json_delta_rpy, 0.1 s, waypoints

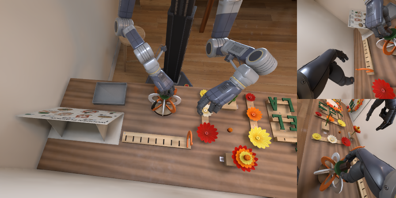R 443 67 187, 0 0 -100, 35 94 0, 35, tips 15 22 124, 24 71 125, 6 71 125, -10 40 63, -22 40 56. L 533 274 305, 36 5 -93, -58 79 -18, 63, tips 15 -8 124, 24 -85 126, 6 -86 125, -10 -40 66, -21 -39 59. Base. Camera 834 150 908, -39 -18 -90, -34 94 -4

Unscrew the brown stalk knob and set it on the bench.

{"right": {"position": {"x": -0.8, "y": 2.0, "z": -0.5}, "rotation": {"roll": -0.1, "pitch": 0.0, "yaw": -26.5}, "thumb": {"thumb_x": 0.1, "thumb_y": -0.3, "thumb_z": -0.8}, "index": {"index_x": -0.1, "index_y": -0.4, "index_z": 0.0}, "middle": {"middle_x": 0.8, "middle_y": 0.6, "middle_z": 0.0}, "ring": {"ring_x": 0.0, "ring_y": 0.0, "ring_z": 2.0}, "little": {"little_x": 0.0, "little_y": 0.0, "little_z": 2.0}}, "left": {"position": {"x": 1.1, "y": 0.8, "z": -1.1}, "rotation": {"roll": -0.2, "pitch": 0.2, "yaw": 0.1}, "thumb": {"thumb_x": 0.1, "thumb_y": 0.1, "thumb_z": 0.0}, "index": {"index_x": -0.1, "index_y": -0.7, "index_z": 0.0}, "middle": {"middle_x": -0.1, "middle_y": 0.5, "middle_z": 0.0}, "ring": {"ring_x": 0.0, "ring_y": 0.0, "ring_z": 0.1}, "little": {"little_x": 0.2, "little_y": 0.0, "little_z": -0.2}}, "base": {"forward": -0.4, "left": 0.1, "turn_left": 0.0}}
